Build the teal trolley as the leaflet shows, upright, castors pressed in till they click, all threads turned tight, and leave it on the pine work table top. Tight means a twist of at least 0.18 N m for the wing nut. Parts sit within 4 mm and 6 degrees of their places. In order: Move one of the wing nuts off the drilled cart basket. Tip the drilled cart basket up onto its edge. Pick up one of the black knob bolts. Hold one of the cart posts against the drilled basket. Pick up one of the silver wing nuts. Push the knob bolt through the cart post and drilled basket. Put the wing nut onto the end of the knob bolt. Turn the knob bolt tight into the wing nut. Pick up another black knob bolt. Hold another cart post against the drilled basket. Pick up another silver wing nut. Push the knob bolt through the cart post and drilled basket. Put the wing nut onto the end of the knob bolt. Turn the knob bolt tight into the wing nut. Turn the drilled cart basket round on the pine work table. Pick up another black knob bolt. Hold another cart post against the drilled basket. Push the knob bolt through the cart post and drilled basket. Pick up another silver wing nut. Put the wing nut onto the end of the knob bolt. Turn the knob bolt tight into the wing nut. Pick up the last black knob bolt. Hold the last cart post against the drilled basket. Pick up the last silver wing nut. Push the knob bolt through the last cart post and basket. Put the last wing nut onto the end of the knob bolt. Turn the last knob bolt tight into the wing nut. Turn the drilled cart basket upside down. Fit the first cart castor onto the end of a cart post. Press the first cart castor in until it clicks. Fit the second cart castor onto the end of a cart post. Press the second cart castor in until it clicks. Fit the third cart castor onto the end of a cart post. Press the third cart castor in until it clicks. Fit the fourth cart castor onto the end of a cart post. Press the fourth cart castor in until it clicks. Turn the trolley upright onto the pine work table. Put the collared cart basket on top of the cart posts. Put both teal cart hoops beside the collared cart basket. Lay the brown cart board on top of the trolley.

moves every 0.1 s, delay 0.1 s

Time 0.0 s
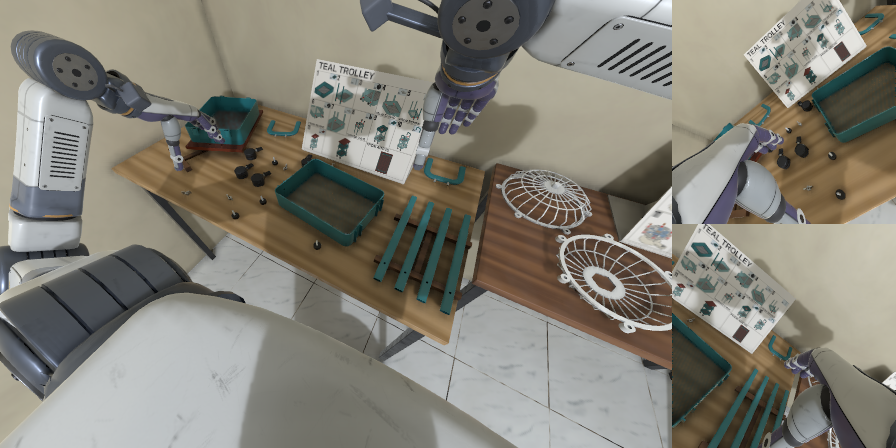C554 R538554328500600500547500588096t515488623i521606624m504606625r487607622l472604602e599518267 L421578356500600500453500412096t515512623i521394624m504394625r487393622l472396602e379586284 E528553

hold
Lm500502500
Li498500500m500519499r500511501l500502501
Li496500500m500544485r500542494l502524507
Li495500500m502555462r502563467l506554496
Lm502541456r503550448l507561468
Li498500500m502517469r502523457l505538455
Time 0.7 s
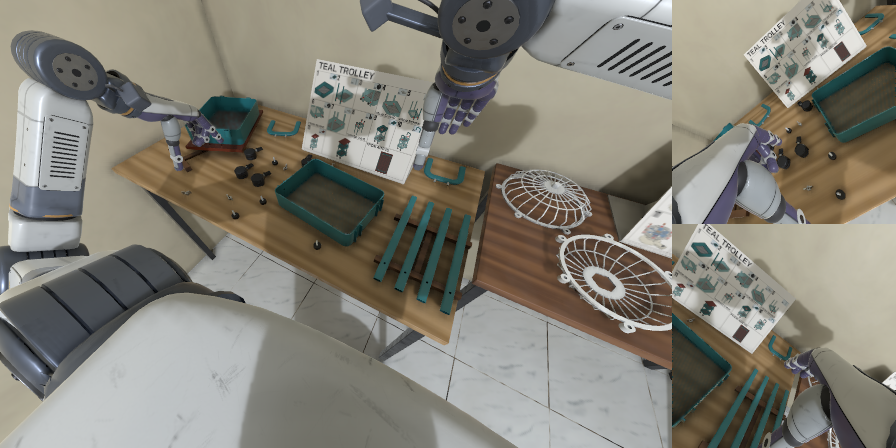C554 R538554328500600500548500588096t515488623i521606624m504606625r487607622l472604602e599518267 L421578356500600500453500412076t515512623i517395624m505448599r488450602l476438605e379586284 E528553

Ll501511465
Lm500501494l500500486
Lt500499500i500501500m500500496r500499495l500499494
L499500501501499500500t500488501i500511501
L498501503502497500500t500486501i500512501
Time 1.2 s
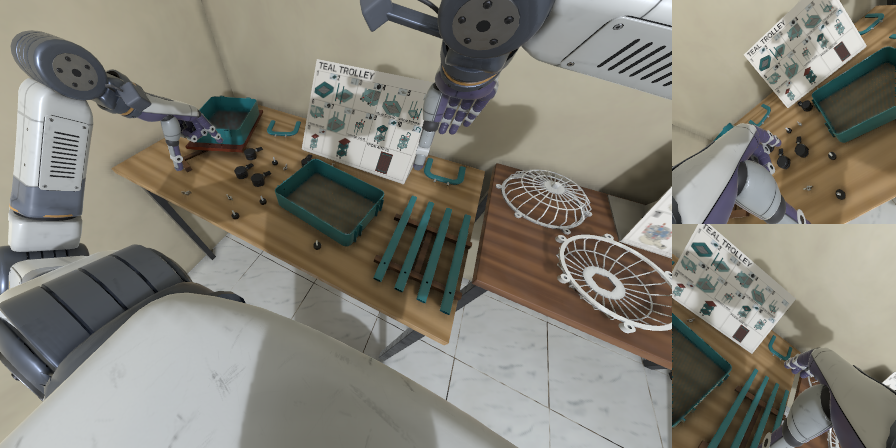C554 R538554328500600500548500588096t515488623i521606624m504606625r487607622l472604602e599518267 L421578356500600501453500412066t515509624i516399625m506456575r490460567l478461561e380586284 E528553

L495502506504494499500t500485501i500515501
L492503509506490498500t500487500i500514500
L491504511508487498500t500487500i500513500
L490506512509486498500t500487500i500512500
L491509513509485498500t500489500i500512500
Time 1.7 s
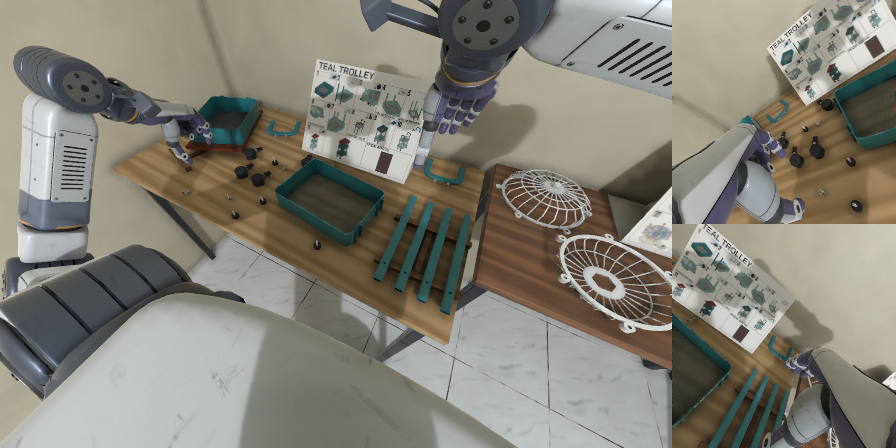C554 R538554328500600500548500588096t515488623i521606624m504606625r487607622l472604602e599518267 L417580361502599512471512405033t515486624i516421625m506456575r490460566l478461560e381592280 E528553

L492511514510485497500t500491500i500512500
L494514514509485497500t500491500i500512500
L496516514509484496500t500491500i500505500
L499518515508484496500t500495500i500504500
L501520516508484496500t501492498i501510498m500500499r500500499l501500499
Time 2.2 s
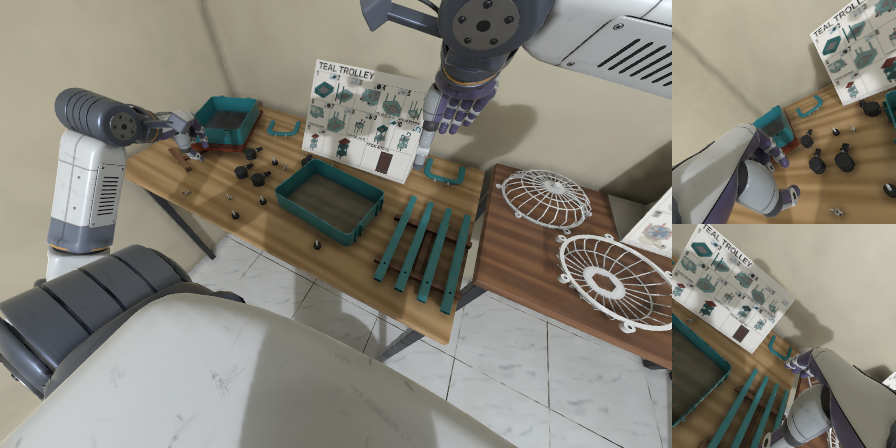C554 R538554328500600500548500588096t515488623i521606624m504606625r487607622l472604602e599518267 L414587369502596528498528404013t515474625i516434625m506456574r490460566l478461560e385599276 E528553

L505523519507484496500t500497500i500502500m500500499r501500500l501500500
L510524521506485495500t501490497i501509497m500500499r500500499l500500499
L515525524503485495500t499502501i499497501m500500501r500500501l500499500
L521527528501485495500t499502501i499496501l500499500
L527525532499487495500l500500501
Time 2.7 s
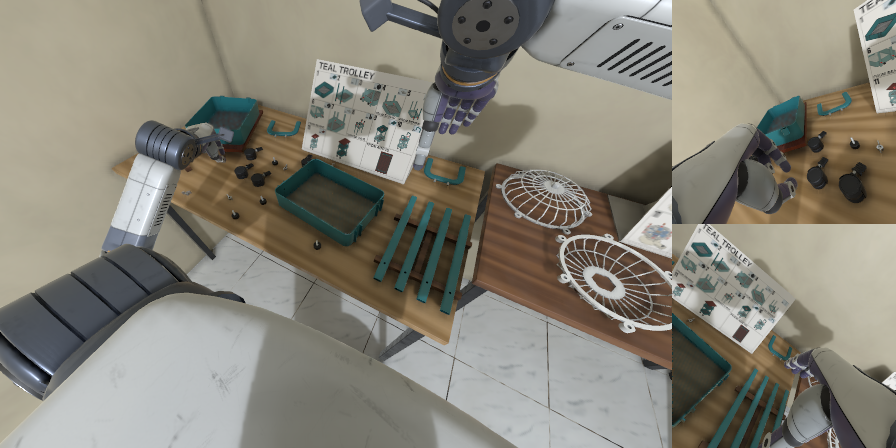C554 R538554328500600500548500588096t515488623i521606624m504606625r487607622l472604602e599518267 L419599381501593537528535411004t516467624i516441625m506456574r490460566l479461559e392607277 E528553

L532524534496489494500
L536520533493492495500
L541518533491494495500r500500499
L543514530489496496500
L546511528488498497500
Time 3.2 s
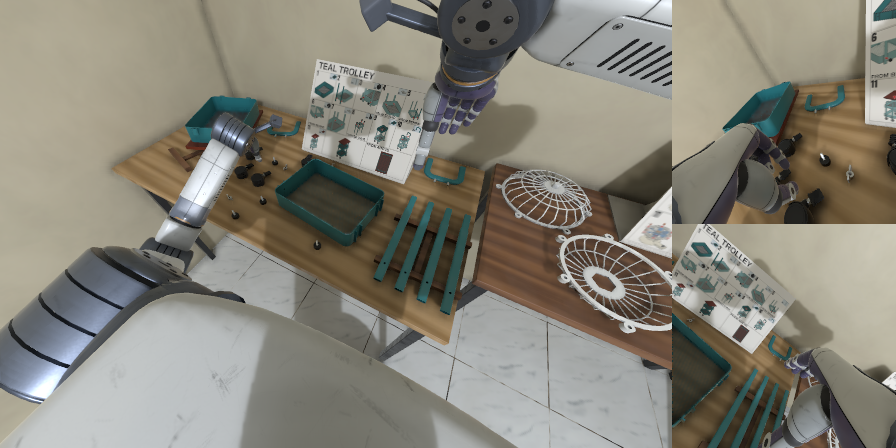C554 R538554328500600500548500588096t515488623i521606624m504606625r487607622l472604602e599518267 L439611399505596526546521414009t515470625i515437625m506456575r490460566l478461560e406609299 E528553

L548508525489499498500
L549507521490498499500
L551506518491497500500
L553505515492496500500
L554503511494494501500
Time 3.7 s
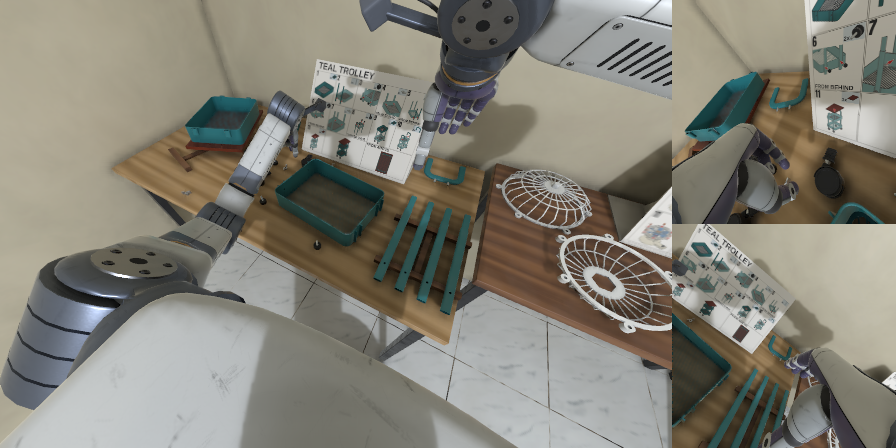C554 R538554328500600500548500588096t515488623i521606624m504606625r487607622l472604602e599518267 L466616410506600506550502414009t515470625i515437625m506456575r490460566l478461560e432605320 E528553

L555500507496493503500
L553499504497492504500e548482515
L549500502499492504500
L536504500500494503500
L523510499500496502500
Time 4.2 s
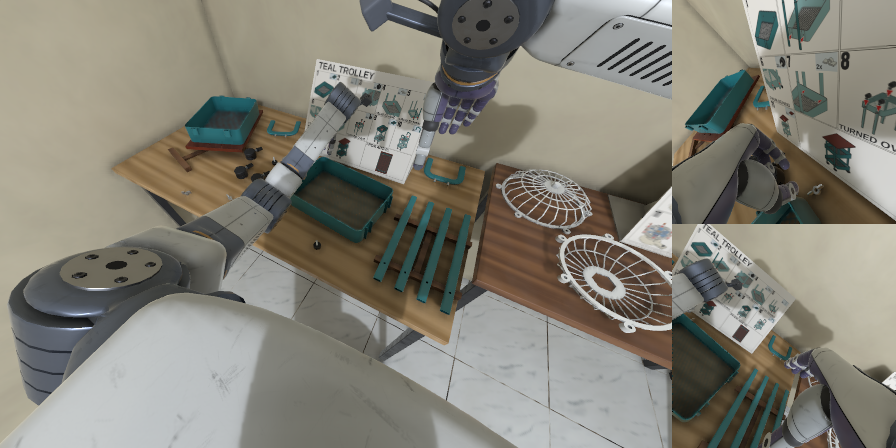C554 R538554328500600500548500588096t515488623i521606624m504606625r487607622l472604602e599518267 L493616413500600501562500421009t515470625i515437625m506456575r490460566l478461560e459596329 E528553

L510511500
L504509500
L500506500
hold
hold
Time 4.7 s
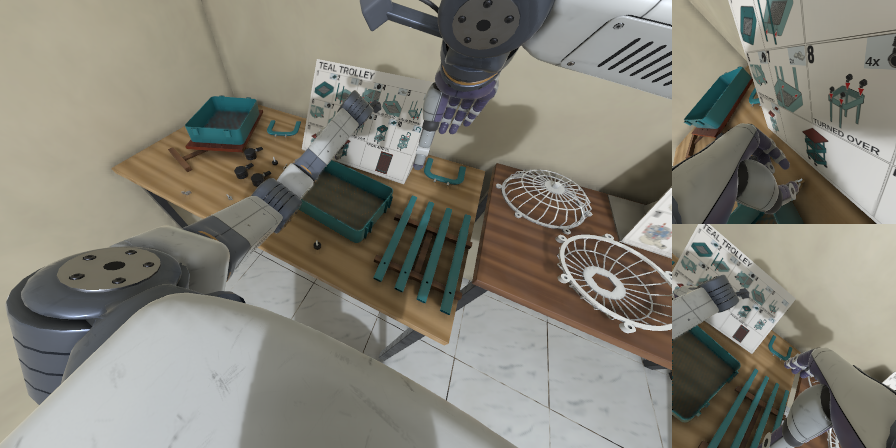C554 R538554328500600500547500588096t515488623i521606624m504606625r487607622l472604602e599518267 L497621413499600500564501423009t515470625i515437625m506456575r490460566l478461560e465596329 E528553

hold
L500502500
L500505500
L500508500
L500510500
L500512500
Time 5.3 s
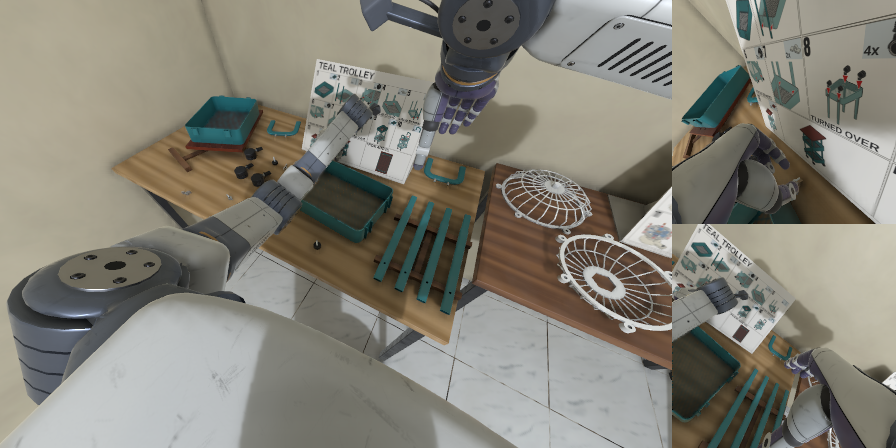C554 R538554328500600500548500588096t515488623i521606624m504606625r487607622l472604602e599518267 L497623413499600501563501423009t515470625i515437625m506456575r490460566l478461560e465596329 E528553

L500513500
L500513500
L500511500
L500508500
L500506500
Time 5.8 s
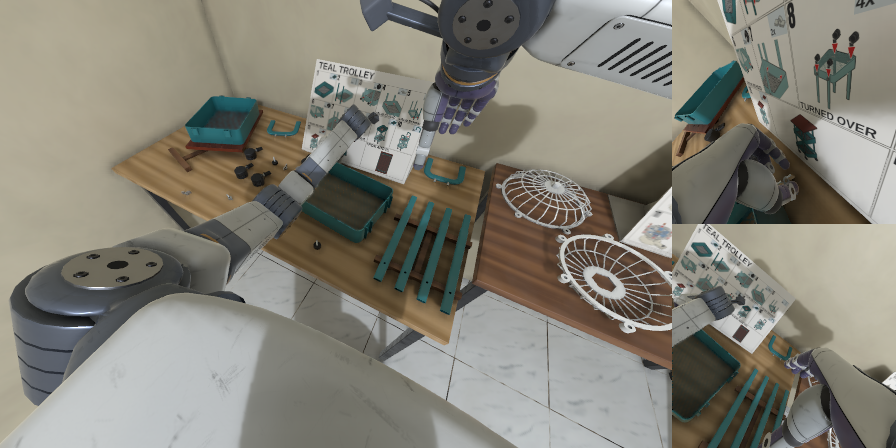C554 R538554328500600500548500588096t515488623i521606624m504606625r487607622l472604602e599518267 L497629413499600501564501423009t515470625i515437625m506456575r490460566l478461560e465598327 E528553

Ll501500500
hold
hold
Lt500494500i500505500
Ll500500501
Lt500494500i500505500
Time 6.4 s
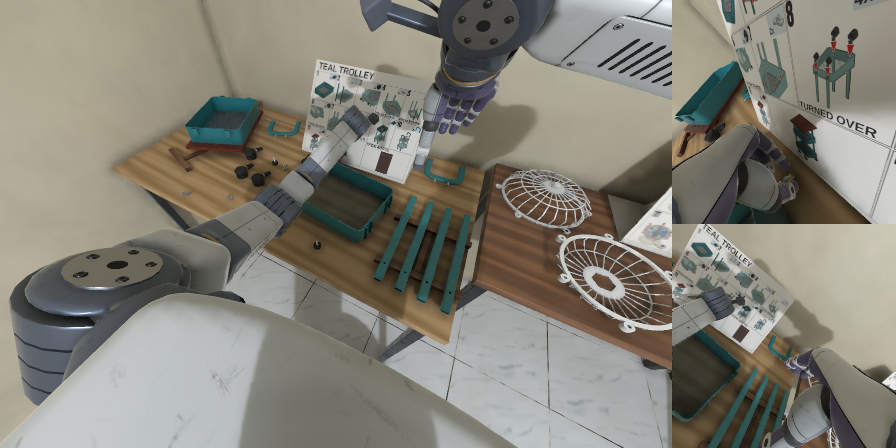C554 R538554328500600500548500588096t515488623i521606624m504606625r487607622l472604602e599518267 L497630413498600500563501423003t515466625i516440626m506456575r490460566l479461559e465598328 E528553

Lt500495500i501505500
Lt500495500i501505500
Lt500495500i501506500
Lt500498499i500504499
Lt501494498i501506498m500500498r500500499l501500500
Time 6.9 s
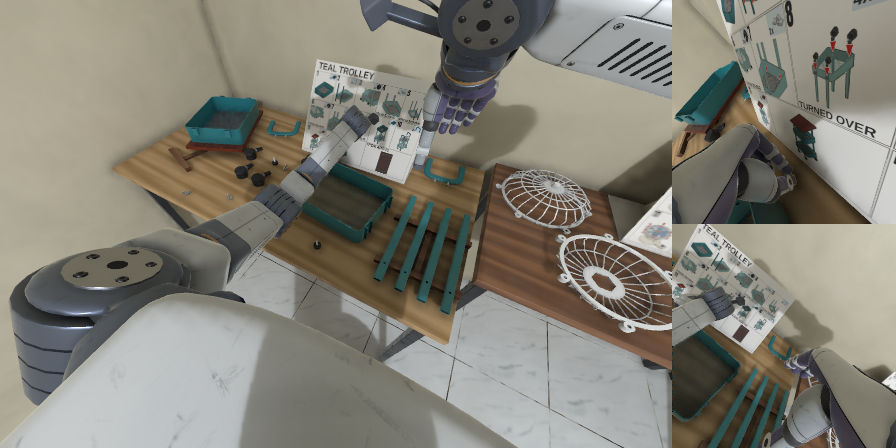C554 R538554328500600500548500588096t515488623i521606624m504606625r487607622l472604602e599518267 L497630413498600500563501423000t515461625i516445626m506456575r490460566l479461559e465598328 E528553

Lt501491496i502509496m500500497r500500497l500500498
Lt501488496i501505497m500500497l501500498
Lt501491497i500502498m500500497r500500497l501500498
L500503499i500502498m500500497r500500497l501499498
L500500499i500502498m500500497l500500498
